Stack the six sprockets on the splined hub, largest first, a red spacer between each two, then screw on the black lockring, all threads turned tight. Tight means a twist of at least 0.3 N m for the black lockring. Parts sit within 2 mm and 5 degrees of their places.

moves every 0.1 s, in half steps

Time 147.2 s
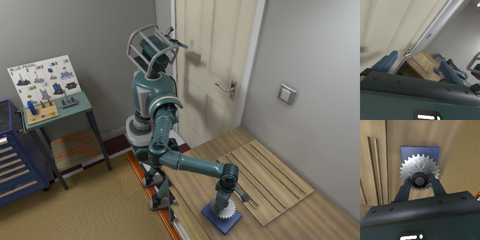C541 R547737383500600500454500411048e476682408 L504662628579507439446458427110e453733660

R500500500500392503500
R500500500500392500500e501504499
R500500500500390500500
R500500500500390500500e501504499
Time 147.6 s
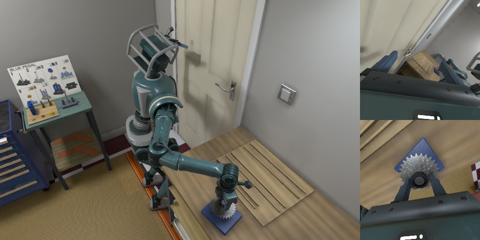C541 R547737383500600500534500406048e476682408 L504662628579507439446458427110e453732660

R500500500501390501500
R500500500500400503500
R500500500499436501500e501508499
R501500501500478500500
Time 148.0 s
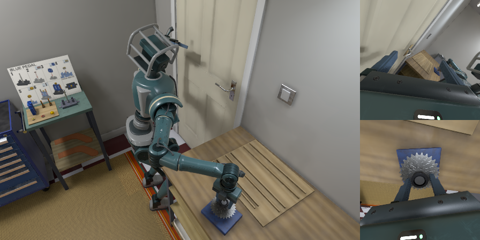C541 R547737383500600500581500441048e476683408 L504662628579507439446458427110e453732660

hold
R500500500500500500500
hold
R500500500500508500460
R500502500500546500460
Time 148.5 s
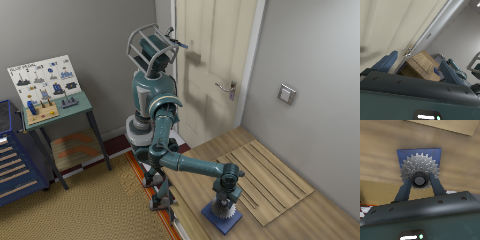C541 R547737383499600500580500439045e476684408 L504662628579507439446458427110e453733660

R500502500499588499460
R501504499500606497490
R501504499500608497490e496500501
R501504499499610499490
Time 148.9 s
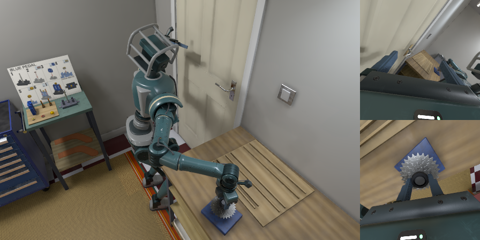C541 R547737383499600501519501402040e476683408 L504662629579507439446458427110e453733660

R501504499497610497500
R501504499497610497500e497498500
R501504499497610500500
R501504499497608500500
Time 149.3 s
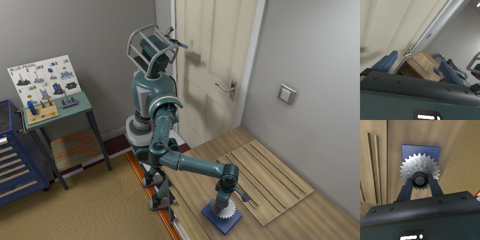C541 R547737383500600501440501420040e476682408 L504662628579507439446458427110e453733660

R500504497497604500500e496498501
R500504497497580500500
R500504497497552500500
R500500500500482500500
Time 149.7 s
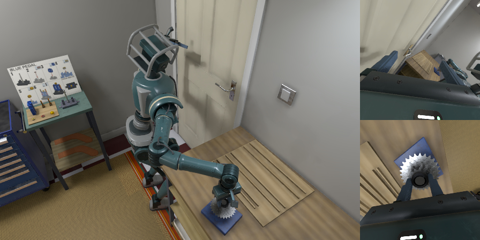C541 R547737383500600501406500467040e476682408 L504662629579507439446458427110e453733660

hold
hold
hold
hold
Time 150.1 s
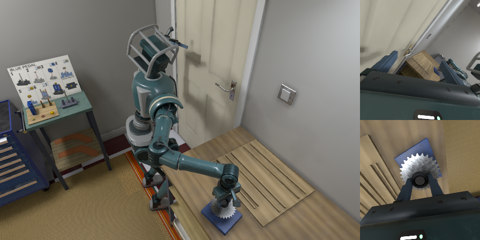C541 R547737383500600501411501454040e476681408 L504662628579507439446458427110e453732660

R500502500500514500500
R500504500500526500500
R500504500500522500500
hold
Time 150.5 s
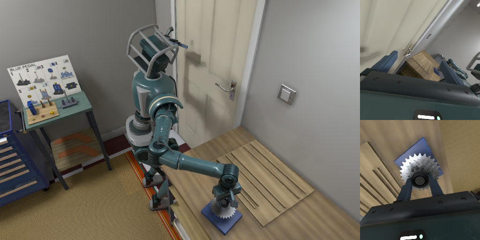C541 R547737383500600501407500464040e476681408 L504662628579507439446458427110e453732660

hold
hold
hold
R500500500500500500500
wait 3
R500500500500500500517
hold
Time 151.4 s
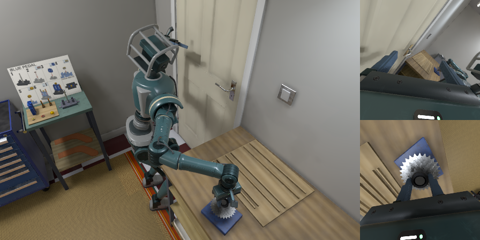C541 R547737383500600501406501465046e476681408 L504662628579507439446458427110e453732660

hold
hold
hold
hold
R500488500500502500540
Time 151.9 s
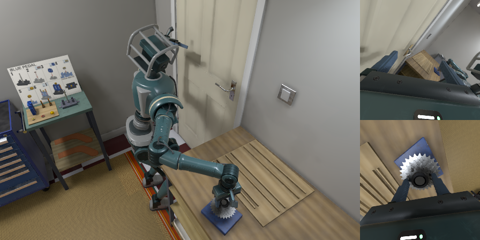C541 R547737383500600501406501465057e476681408 L504662628579507439446458427110e453732660

R499472501500504500540
R491454514500502500540
R482442530
R474444545
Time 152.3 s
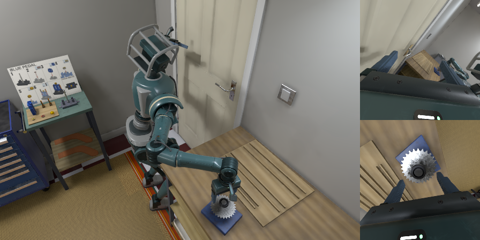C541 R545727387500600501406501466087e473679409 L504662628579507439446458427110e453732660

R469456552e464494505
R474470543
R483482526
R492492512
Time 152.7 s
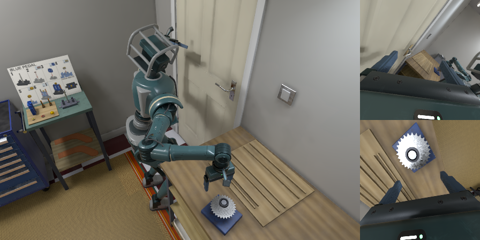C541 R539720395500600501406500466100e467678410 L504662628579507439446458427110e453732660

R498498504
hold
hold
hold
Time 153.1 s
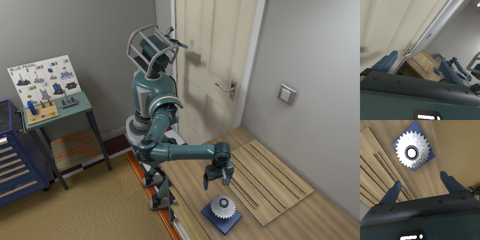C541 R539720396500600501406500466100e466678410 L504662628579507439446458427110e453733660

hold
hold
hold
hold
